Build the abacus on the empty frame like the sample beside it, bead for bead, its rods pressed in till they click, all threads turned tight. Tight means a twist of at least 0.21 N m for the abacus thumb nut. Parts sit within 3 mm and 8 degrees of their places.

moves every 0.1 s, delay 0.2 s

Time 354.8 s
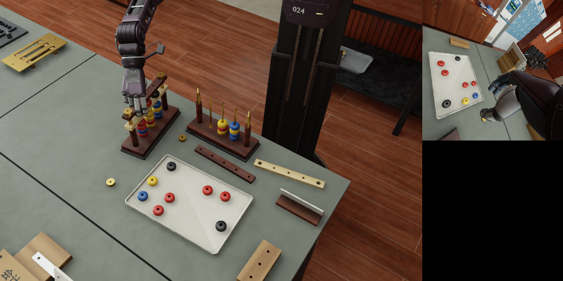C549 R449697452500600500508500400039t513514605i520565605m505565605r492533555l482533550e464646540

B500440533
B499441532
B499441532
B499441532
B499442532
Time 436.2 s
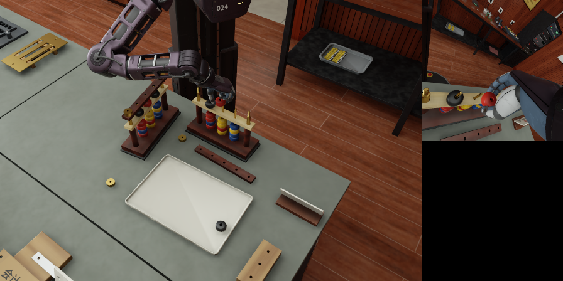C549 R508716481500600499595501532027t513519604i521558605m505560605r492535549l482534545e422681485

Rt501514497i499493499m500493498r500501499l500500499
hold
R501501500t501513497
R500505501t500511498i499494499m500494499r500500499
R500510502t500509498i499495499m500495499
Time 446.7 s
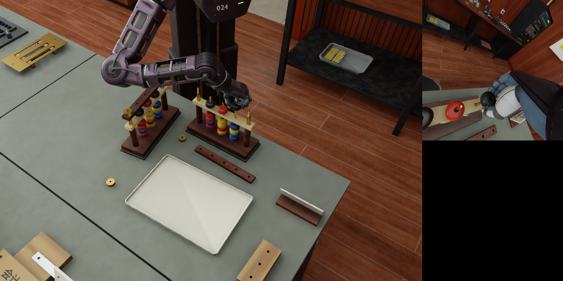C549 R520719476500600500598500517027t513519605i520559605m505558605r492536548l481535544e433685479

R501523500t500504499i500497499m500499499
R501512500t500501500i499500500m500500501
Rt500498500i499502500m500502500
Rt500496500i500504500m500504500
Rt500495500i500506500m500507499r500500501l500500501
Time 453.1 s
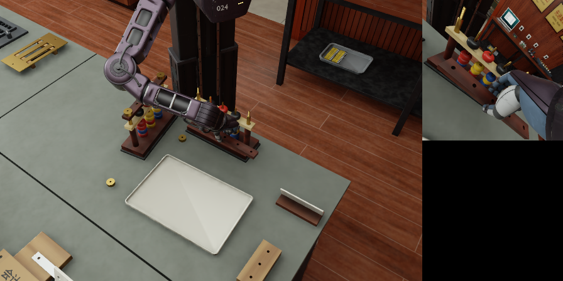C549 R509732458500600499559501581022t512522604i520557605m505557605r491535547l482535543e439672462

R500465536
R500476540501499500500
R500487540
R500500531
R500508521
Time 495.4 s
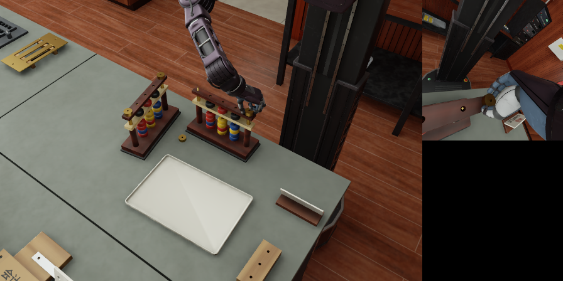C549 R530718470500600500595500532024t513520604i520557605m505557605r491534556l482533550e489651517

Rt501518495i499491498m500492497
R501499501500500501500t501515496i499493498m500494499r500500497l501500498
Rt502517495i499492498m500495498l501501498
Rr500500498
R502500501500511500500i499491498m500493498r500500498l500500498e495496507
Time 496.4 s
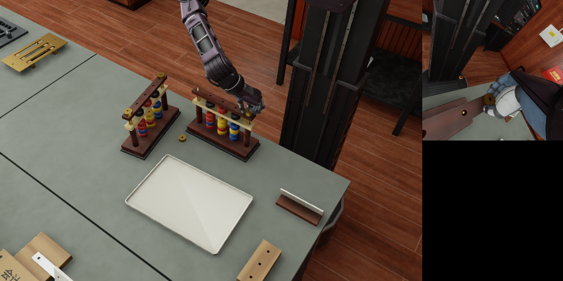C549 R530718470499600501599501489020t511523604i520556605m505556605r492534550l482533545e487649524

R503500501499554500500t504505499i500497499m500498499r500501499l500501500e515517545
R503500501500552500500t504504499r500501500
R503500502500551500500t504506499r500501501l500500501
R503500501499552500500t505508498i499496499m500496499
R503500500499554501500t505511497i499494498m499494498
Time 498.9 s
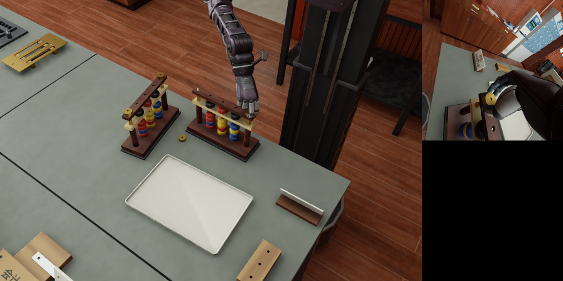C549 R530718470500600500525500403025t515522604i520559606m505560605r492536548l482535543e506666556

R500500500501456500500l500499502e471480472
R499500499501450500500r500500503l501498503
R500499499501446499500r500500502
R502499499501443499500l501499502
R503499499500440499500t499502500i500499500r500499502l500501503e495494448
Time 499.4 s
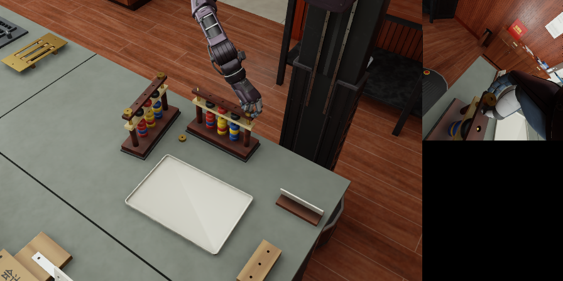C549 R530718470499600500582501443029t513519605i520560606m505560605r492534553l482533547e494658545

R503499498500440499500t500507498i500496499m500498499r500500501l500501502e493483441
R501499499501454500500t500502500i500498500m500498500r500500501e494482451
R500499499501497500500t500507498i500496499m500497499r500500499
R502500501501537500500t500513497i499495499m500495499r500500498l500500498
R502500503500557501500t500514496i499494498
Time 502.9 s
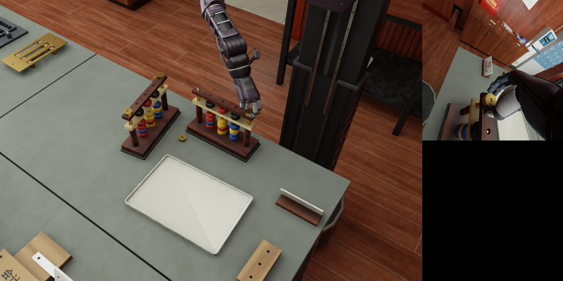C549 R530718470499600500551501414027t513520604i520560605m505560605r492534550l482534544e500662552

R502499498500444499500r500500501l500500501
R502499498500441499500t500503500i500496500m500497501r500500505l501499506e494494450
R503499499501440499500e493486442
R502499499501443500500m500496500e492476438
R500499499501462500500i499500500m500500499l500500501e494479456
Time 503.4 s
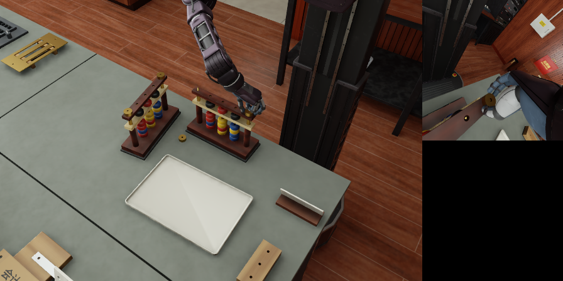C549 R530718470500600500600500495025t513520604i520558605m505559605r492534553l482533548e492656532

R501499499501484500500t500510498i499498499m500498499r499500499l500500498
Rt500514496i499494498m500496498r499500497
hold
R502500501500503501500t500515495i499493498m500495498r500500498l501500498
R502500501500521501500r500500498e494496516
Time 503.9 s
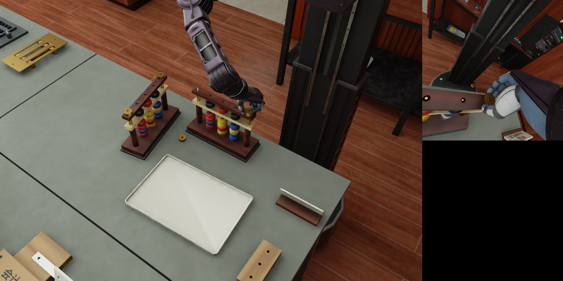C549 R530718470500600500592500539021t514522604i520556605m505556604r491534553l482533548e489649515

R502500502500543501500t501516495i499491498m500494498r500500498l501500498
R502500502499556500500t501516496r500500498l500500498
R502500501499559500500i499492498m500493498r500500498
R502500501500557500500
R503500500500554500500t504514496i499494498m500494498r500501498l500501498e506507541
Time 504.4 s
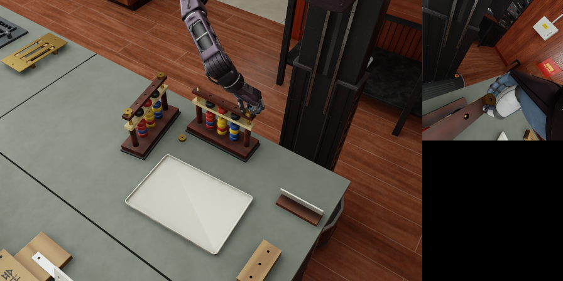C549 R530718470499600500598501478020t512523604i520555605m505556604r492534550l482533546e487648527

R502500500499551500500t505513496e517520542
R502500500499550500500t505512497i499495499r500501498
R502500500500551501500m499495499r500501499l500501499
R502500500500553501500t504513496i499494498m499493498r500501499
R501500500499556501500
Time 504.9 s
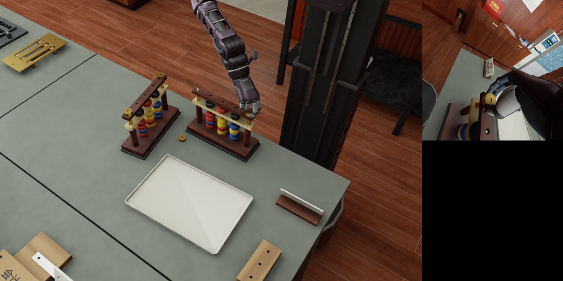C549 R530718470500600501531501405020t513524604i520555605m505557604r492535548l482534543e496658550

R501500500499558501500t502511497i499494498m500493498r500501499
R501500500500552501500
R501499500500542501500t501512496i499492498m500492497l500501500e554530496
R501499499500535501500t502511497i499493498e575529496
R501500501501512501500t501506499i500497499m500496499e571520504
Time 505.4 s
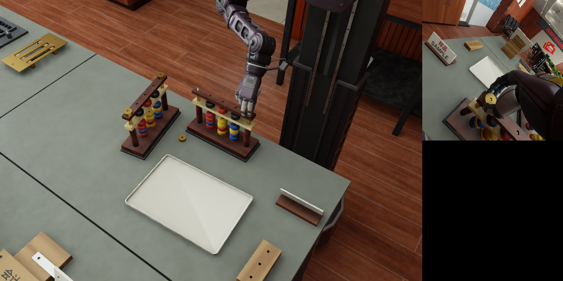C549 R531718470501600499444500417019t514524604i520555605m505557605r492536547l482535543e523677554

R501500503502479501500t500501500i500501500m500501500l500499500e515500513
R500500502501464501500t500498500i500503500m500503500
R499500501500470501500t500497500m500502500
R499500500500477500500
R501500500501479500500m500499500
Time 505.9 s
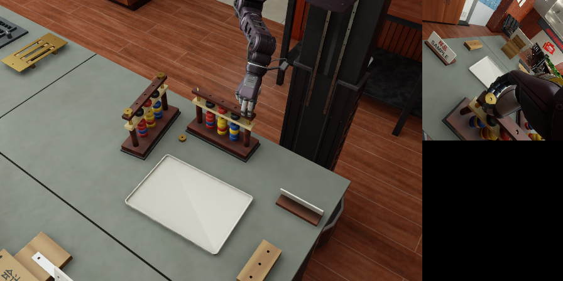C549 R530718470500600500463500407024t514522604i520559605m504560605r492536547l481534543e529678559

R501500499501480500500m500499500
R501500499500481500500
R500500500500482500500
R500500500500482500500
R500500500500482500500
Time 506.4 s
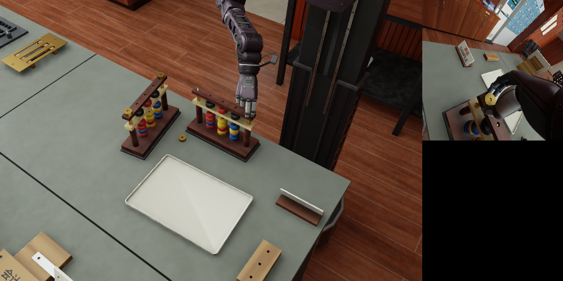C549 R530718470500600500495500400025t514522604i520559605m504560605r492536547l481534543e517673559

R501500500500482500500
R501500499500482500500
R501500499500483499500
R501500499501475499500t500499500r500499501l501500501
R501500500501462500500t499498500i500501500m501501500l501498502
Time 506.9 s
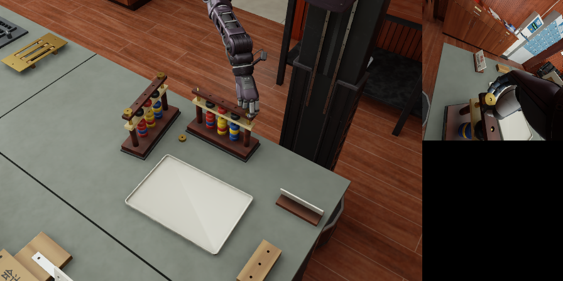C549 R530718470499600500528500404025t514522604i520559605m504559605r492536547l481534543e506666556

R499500499500453500500r500498505l501499504
R499500499500448500500e481487464
R501500498501445500500
R503499499501441499500m500499500r500500504l500500503
R503499499501440499500t499503500i500496500m500495500r500500504l500500503e493488445
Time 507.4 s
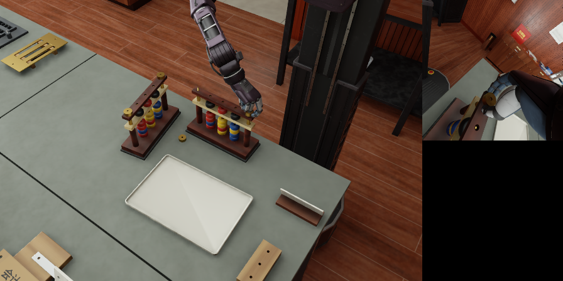C549 R530718470499600500586501449028t513520604i520560605m505560605r492534551l482533547e493657543

R502499499500441499500e490476437
R500499499500471500500t499499500i500499500m500499500e488473460
R500499499501516501500t500504499m500500499
R501500502501547501500t500510498i500498500m500497499r500500498l500500498
R501500503500558500500t501513497i499496499m500495498
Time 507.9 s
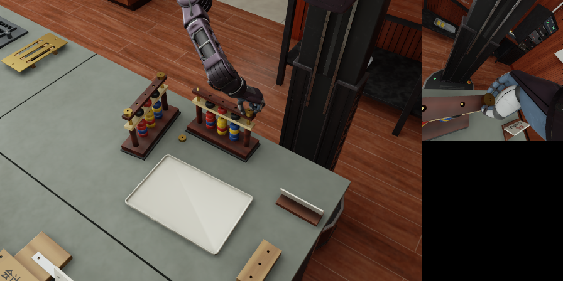C549 R530718469500600500597500523025t513520604i520557605m505557605r492534555l482533550e489650518

R502499502499558500500t501513497i499495499m500494498r500500497l501500498
R502500501499556500500t503513496i499494498m500492497l501501498
R503499500499552500500r500500498e514516541
R503499500500550500500r500500498l500500498
R503499501500550500500t504513496m499492497r500500498l500500498
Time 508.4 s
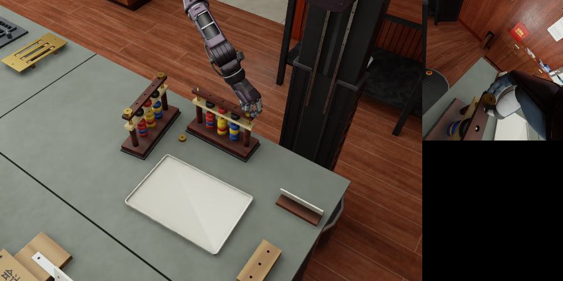C549 R530718470499600500573501431021t511524603i520557605m506558605r492534552l482534547e487649538

R503499500499552501500t504515496i499492498m499490497r500500498
R503499500499555501500
R502499500499558501500r500500498l500500498
R502499500499554501500
R502499500500545501500
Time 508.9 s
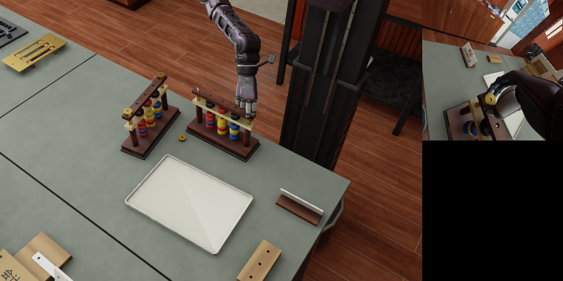C549 R530718470500600500488501401020t512524604i520557605m505557605r492534550l482534545e503665554

R502498498500537501500e569531496
R502499500500522501500t502508498i499495499m500494498l500501500e582526502
R502500502501490501500t501502500i500501500m500499500l500500501e537507512
R501500501501461501500t500499500i500503500m500502500l500500501
R500500500500446500500t500497500i500503500m500502500
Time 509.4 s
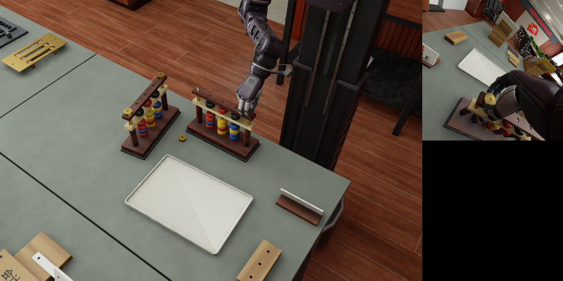C549 R531718470500600500439500421021t512524604i520557605m504559606r492534548l482534543e538682556

R499500501500442500500i500502500
R499500500501444500500i500499500l500500499
R499500500501447499500i500499500
R500500499501449499500t500499500m500499499r500500501l500499500
R499500499500450499500t500498500i500501500m501499499r500500503l500500502e466475470
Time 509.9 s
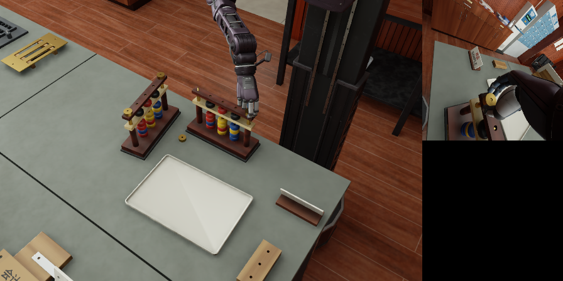C549 R531718470499600500523501403026t512521604i520559605m504561606r492534548l482534543e510668557

R499499499500448500500l500499503
R500499499500445500500t500499500
R501499499500441499500r500500502
R502499498501439499500r500500504l501500504e494493447
R503499498501440499500t501505500i500498500m500498500e492481439
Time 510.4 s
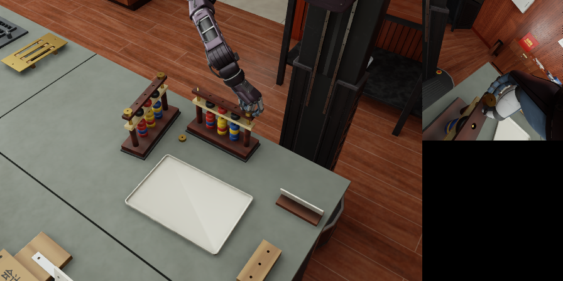C549 R530718470499600500596501472028t512519604i520559605m505560605r492534551l482533546e492657535

R501499499501449500500t500504500i500496500m500496500e492475444
R500499499500471500500t500502500i500500501m500499500
R501499500t500507498i499498499m500498499r500500499l500500499
Rt500511498i499497499m500497499r500500497l500500498
Rt500509498
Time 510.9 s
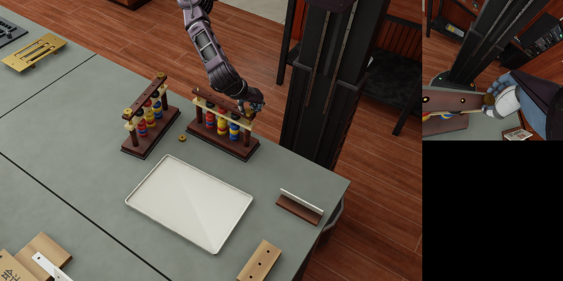C549 R530718469500600500592500538024t514521604i520558605m505557605r492534555l482533550e489650516

R502500500501508500500t500510497m500497499l501500498e496495503
R502500501501530501500t501512496i500497499m500496498r500500498l501500498
R502500501500549501500t501513496i500496499r500500498
R502499502499558500500t501513496m500495498r500500498l500500498
R502499502499558500500t502514496i499496499r499500498l500500498e495495545
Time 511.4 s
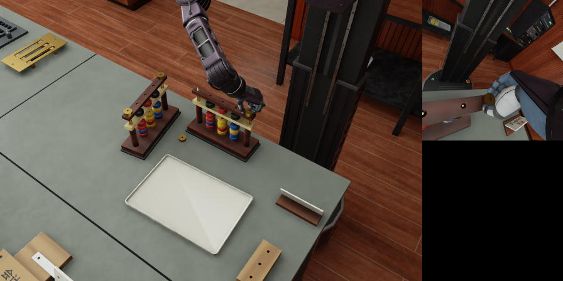C549 R530718470499600501599501511021t513523604i520556604m505556604r492534551l483533547e488648519

R502499501499555500500t503515496i499493499m499492498r499500498
R503499500499552500500l500501498e512513542
R503499500500551500500r500501499
R502500501500550500500t503516495m500492497r500501499e530531538
R502500500499552501500
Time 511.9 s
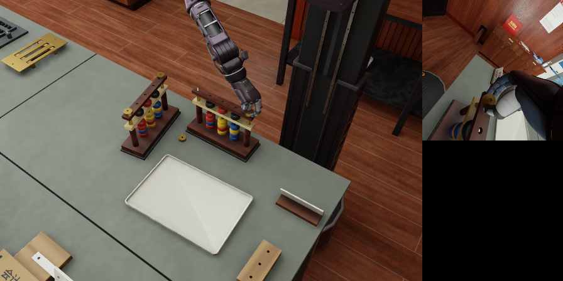C549 R530718470500600501564500423020t512523604i520555605m505556604r492533549l482534544e488650541

R501499500499550501500t504514496m500492497r500501499l500501499
R501499500500538501500m500492498
R501500500500527501500t504513497r500501499
R501500500500522501500t503511497i499494498r500501499
R501500501500520501500t503510498i499495499m500494498
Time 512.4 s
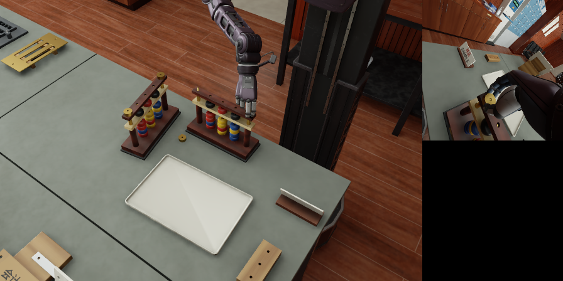C549 R530718470501600500490500400020t513524604i520556605m505557605r492535547l482535543e505666555

R501500501501520501500t502508498i499496499
R501500501501520501500t502507498m500495498e521514497
R501500500501521501500t502506499
R501500500501521501500m500494498
R501500501501519501500m500493498
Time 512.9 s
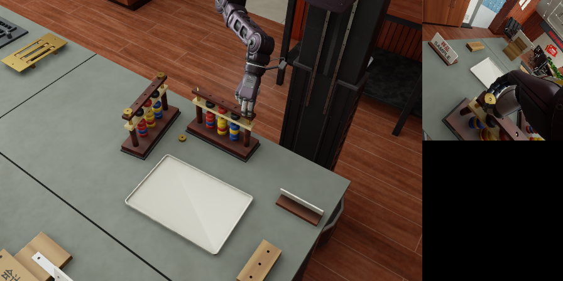C549 R530718470501600500455500411020t513524604i520556605m505558605r492536547l482535543e517673556

R501500501500516501500
R501500500500511501500m500494498e525509499
R501500500500507501500t502505499i499496499m500495498r500500501e530509501
R501500501501505501500i500497499l500500501e531508502
R501500500500498500500e491498499
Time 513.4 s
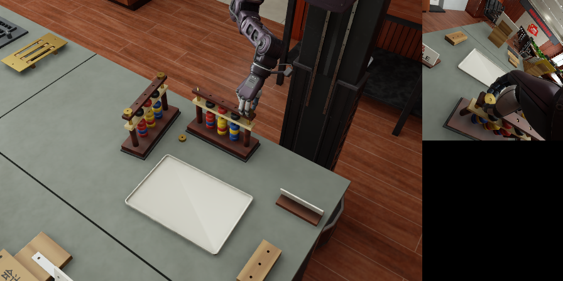C549 R531718470500600499433500426021t513524604i520556605m505558605r492536547l482535543e529680554

Rt502504499r500500501e479494499
Rl500499501
hold
hold
R501499500501498501500t500503499i499499499m500497499
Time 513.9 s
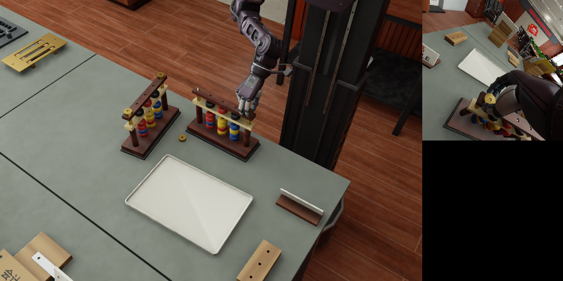C549 R530718470500600499433499426021t515524604i520556605m505558605r492536548l482534544e530680554

R500500500501495501500t500501500i500499500m500499500e500500502
R500500500501493500500t500498500i500502500m500502500
R501499500501492500500t500496500i500504500m500504500e500498504
R501500500500492500500t500495500i500505500m500505500
R501500499499489500500i500503500m500502500
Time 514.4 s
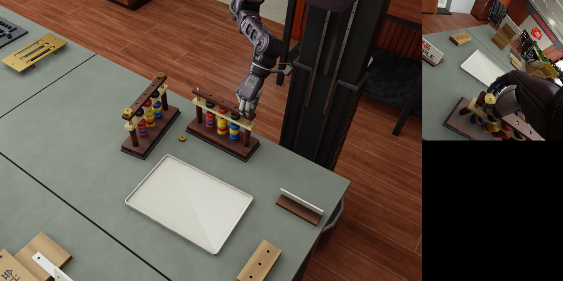C549 R530718470500600501440500420025t515522604i520558605m505560605r492536548l482534544e529679555

R501500499498477501500t499497500r500500502l500500501
R500500500496464502500i500501500r500500503l501499503
R499500500496457501500t498498500r500500503
R500500500498456500500r499500503l500500501
R500500499500456499500l500500501
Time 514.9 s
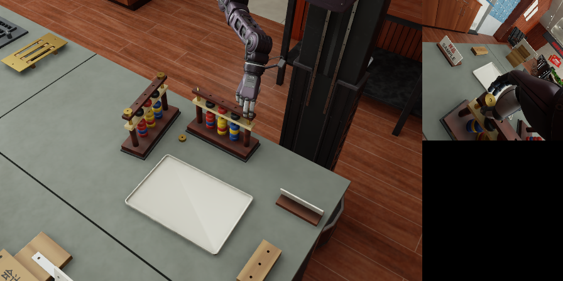C549 R531718470498600496477496403032t514518604i520561605m505562605r492535551l482533546e519674558

R500500499501459499500r500500502l500500501
R499499499500474499500
Rl500500501
R501500500r500499501l500500501
Rl500500501
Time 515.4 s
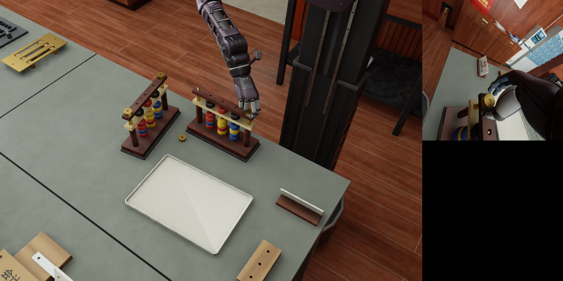C549 R530718470502600495538495408033t513516604i520562605m505562605r492535553l482533548e496658552

Rt500501500r500499502l501500502
R500501499t500506499i499498500m500497499r500499501l501500501
R500501499500501500500t500505500i500496500m500495500
Rt500503500m500497500
R501500500500501501500t500507499i500497500m500497500r500500499
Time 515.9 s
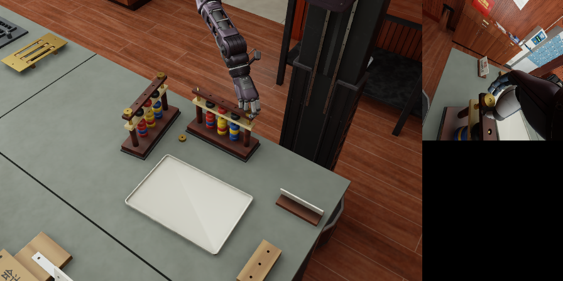C549 R530718470502600495538495408029t513519604i520561605m505561605r492534555l482533550e496657552

Rt501515496i499494499m500495498r500500497l500500498
Rt502522493i499492498m499491497
Rt502520493m499491496
R501499499500501500500t502521493i499490497m500489496r500500498l501500498
R501499498500507500500m500489496r500500498
R502500498500514500500r500500498l500500498
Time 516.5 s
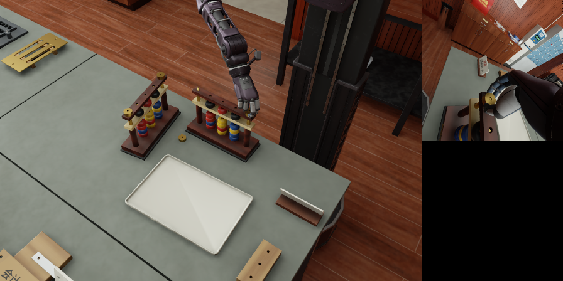C549 R530718470501600495537495407020t513524604i520557605m505557605r492534553l482533548e496658553

R501500499500518500500t501522492r500500498l500500498
R501499499500519500500
R500500499500519500500t504522492r500500498l500501498
R500500499500519500500
R500500499500519501500
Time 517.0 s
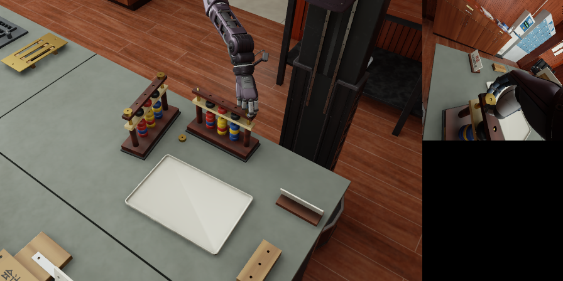C549 R530718470501600495514495401019t510524604i520555604m505557605r492534550l482533545e503663556

R500499499500518501500t507521493r500501499l500501499e518513503
R500499499500513501500
R499500499500509500500
R499500499500507500500
R499500499500507500500t508521492m499488495r499501499
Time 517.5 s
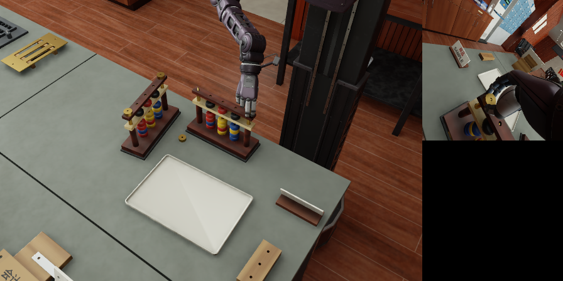C549 R531718470499600495484495401019t510524604i520555604m506557605r492534548l482535543e513670559

R500500499500499500500
hold
hold
hold
hold
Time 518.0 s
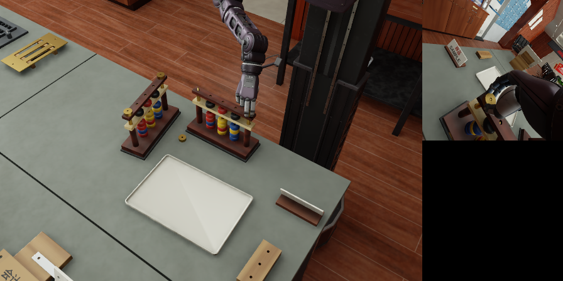C549 R530718470499600495479495402019t511525604i521555604m505557605r491535547l482535543e514671559

R499500499500505500500
R498500499500509500500t508521492r500501500
R499500499500510500500
R499500499500509500500
R499500499500507500500
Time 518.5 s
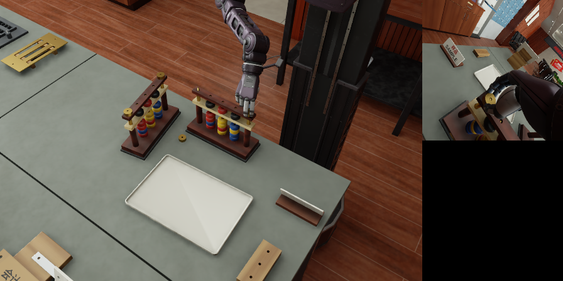C549 R530718470499600495472495404019t512525604i521555604m505557605r491536547l482535543e516672559

hold
hold
R498500499500504500500
R499500499500508500500
R499500499500510501500
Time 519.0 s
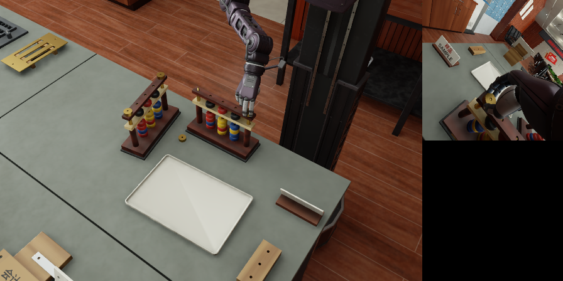C549 R530718470499600495464495407019t512525604i521555604m505557605r491536547l482535543e520674559

R499500499500510501500
R498500499501507500500
R498500499
Rt509521492i497492498m499487495
hold
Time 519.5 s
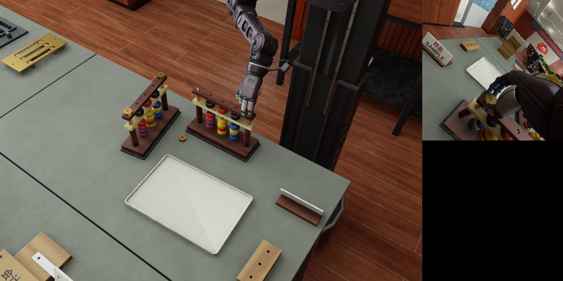C549 R531718470498600496452495413019t512525604i521554604m505558605r491536547l482535543e526677558

R500500499500500500500
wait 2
R499500500
Rt507518494i499493498m500489496
Rt503508498i499497499m500495498
Rt500499500i500501500m500501500
Rt500497500i500503500m499503500
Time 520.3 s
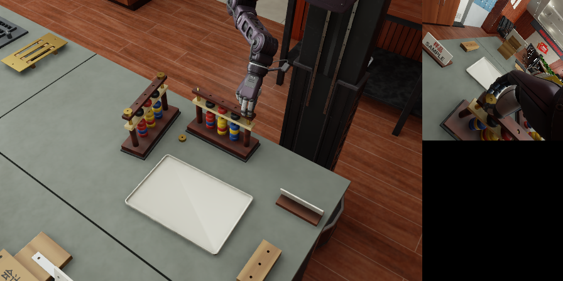C549 R531718470498600496452495412019t513525604i520554605m505557605r491536547l482535543e526677558

Rt500496500i500504500m499504500
Rt500497500m500504500
Ri499502500m500501500
Rm500499500
hold
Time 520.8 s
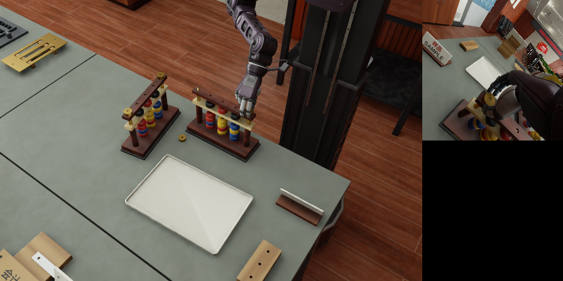C549 R530718470498600496452495413028t513520604i520559605m505562605r491536547l482535543e526677558

Rt500498500r500499501l500500501
Ri500501500r500499504l500500502
Rt500498500m501501500r500499503l500499503
Rr500499506l501498505
Ri500501500r500499504l500499503
Rr500499504
Rr500500502l500500501
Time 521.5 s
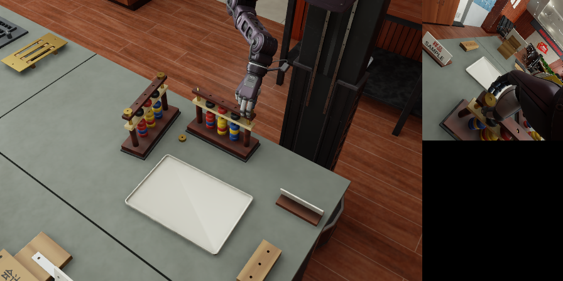C549 R530718470498600496452495413031t513518604i519561605m505562605r491534552l482533547e526677558

R501501498500500501500
hold
Rl501500501
hold
hold
